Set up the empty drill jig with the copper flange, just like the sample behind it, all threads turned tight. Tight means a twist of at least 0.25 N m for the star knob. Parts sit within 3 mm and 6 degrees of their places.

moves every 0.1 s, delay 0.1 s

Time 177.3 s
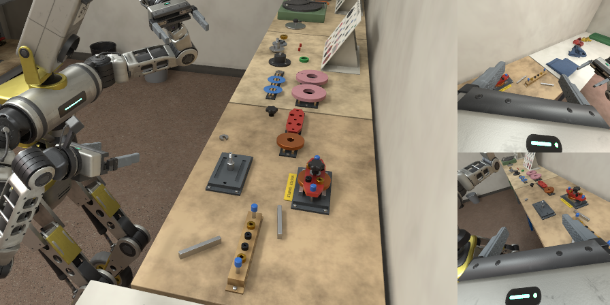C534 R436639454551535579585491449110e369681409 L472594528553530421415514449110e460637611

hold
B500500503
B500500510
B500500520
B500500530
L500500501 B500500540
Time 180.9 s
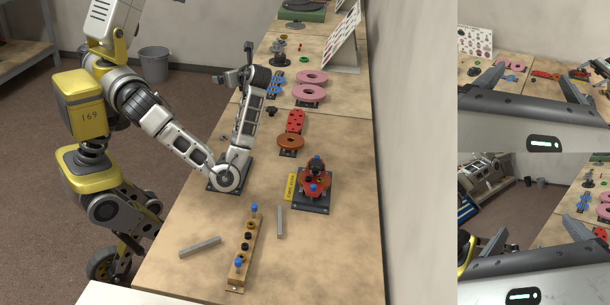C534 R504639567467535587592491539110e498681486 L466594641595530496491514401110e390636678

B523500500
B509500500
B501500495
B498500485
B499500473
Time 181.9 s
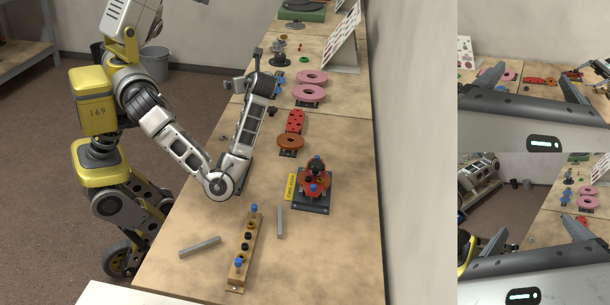C534 R512639552484535592597491521110e495681476 L488594632593530478473514405110e420636684

B500500427
B500500424
B500500424
B500500426
R500500500 B500500429
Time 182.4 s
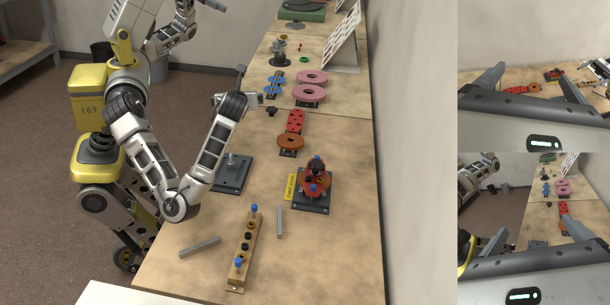C534 R506639523511535593599491492110e469681455 L506594606583530452447514416110e455636676

L500500500 B500500434
B500500440
B500500448
B500500458
B500500469
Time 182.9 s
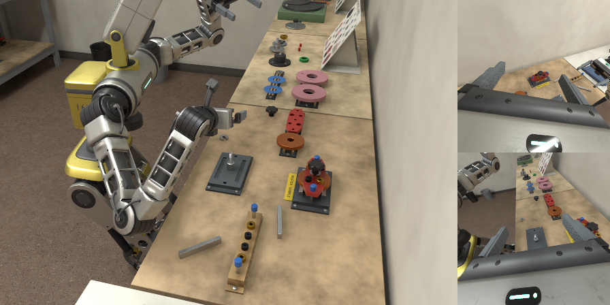C534 R496639501532535588595491469110e442681444 L515594582569530434429514431110e483636661

R500500501 L500500501 B500500479
B500500490
R501500501 L500500502
hold
hold
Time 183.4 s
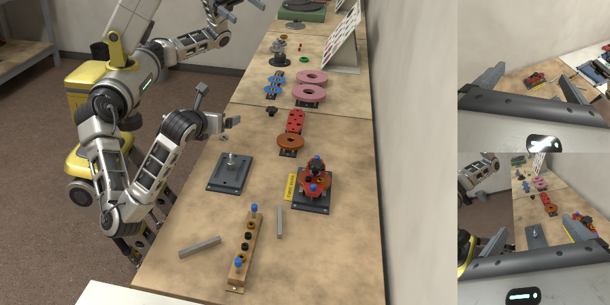C534 R493639497537535586593491464110e435681442 L516594577566530431425514435110e490636656

hold
R499504496499502501460
R499510491497503503460
R498517484494506506460
R497524478492509509464
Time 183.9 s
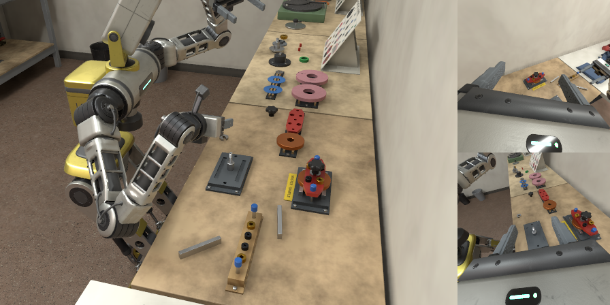C534 R492642494538539584592493461057e433681441 L516594577566530431425514435110e490637656

R496527475491510510500
R496528474490510510500
R496529474490510511500
R495529473490510511500
R495528473490510510500
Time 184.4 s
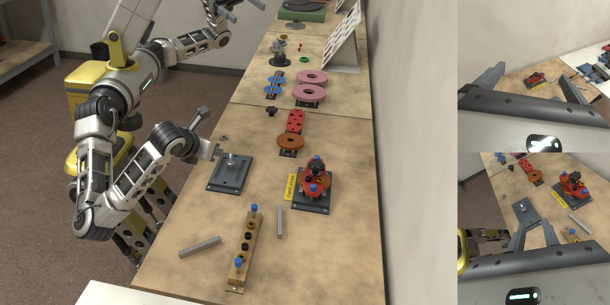C534 R490658480543561567583501445034e420678436 L516594577566530431425514435110e490637656

R495528473490511510500
R495528473490511510500
R495528473490510510500e483491495
R495528473489510511500e481484492
R494528472490511511500e484488495
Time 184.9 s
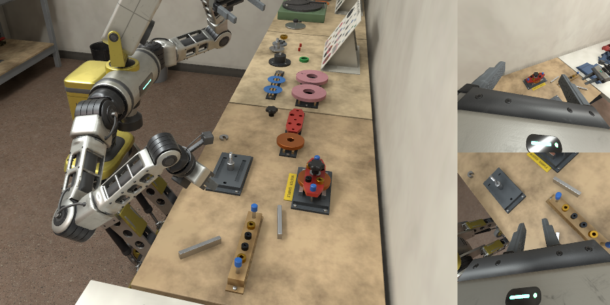C534 R487673465541580545570504429034e410675434 L516594577566530431425514435110e490637656

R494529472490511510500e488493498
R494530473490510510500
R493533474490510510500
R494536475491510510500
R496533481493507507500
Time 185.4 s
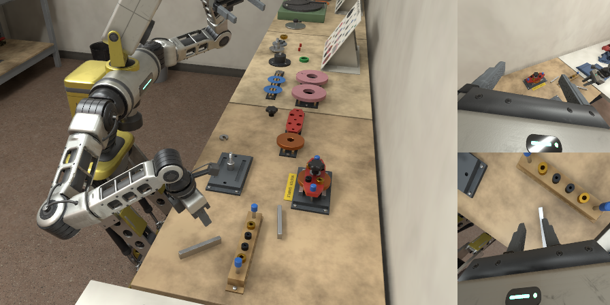C534 R484691450530593521553502415034e403671432 L516594577566530431425514435110e490636656

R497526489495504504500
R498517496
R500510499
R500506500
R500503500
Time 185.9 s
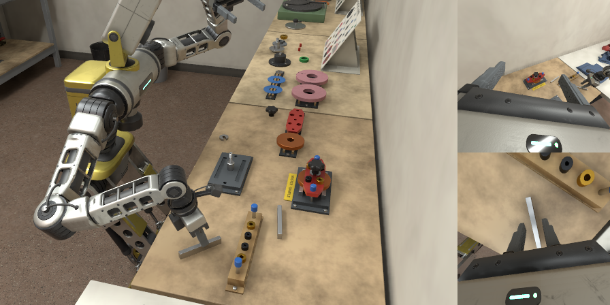C534 R483702445526596514549500413034e401672433 L516594577566530431425514435110e490636656

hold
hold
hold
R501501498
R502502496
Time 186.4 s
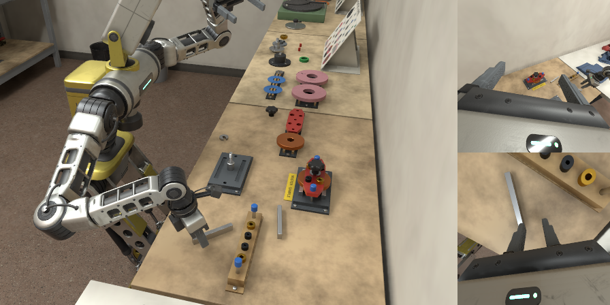C534 R483702445526596514549500413034e400672433 L516594577566530431425514435110e490636656

R501507497
R500511499
R500512500
R500511500500501500500
R500508500
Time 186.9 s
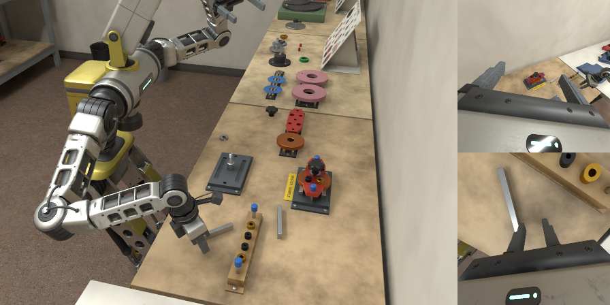C534 R483707444526596514549500413034e400674434 L516594577566530431425514435110e490636656

R500504500
hold
hold
R500500500500500500466
hold
hold
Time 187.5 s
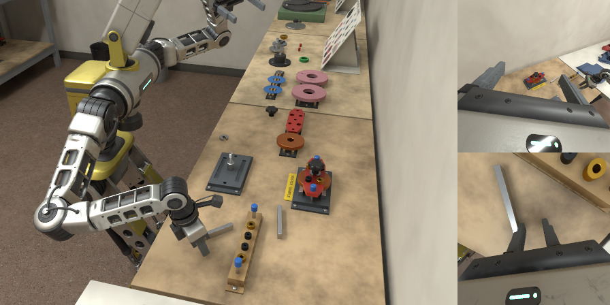C534 R483708444526596514548500412034e399675434 L516594577566530431425514435110e490636656

hold
hold
hold
R500500500500500500534
hold
hold
